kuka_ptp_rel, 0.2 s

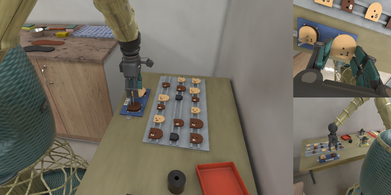R joints 137 6 52 119 -51 -49 98, 530 118 104, 1 0 -100, -30 -95 0, 55. Torso joints 528. Base. Camera 535 -573 591, 5 79 -61, 99 -10 -4

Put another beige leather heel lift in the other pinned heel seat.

PTP_REL {A1 0.06, A2 -0.10, A3 -0.01, A4 0.15, A5 0.00, A6 0.16, A7 0.15}
GRIP(48.8)
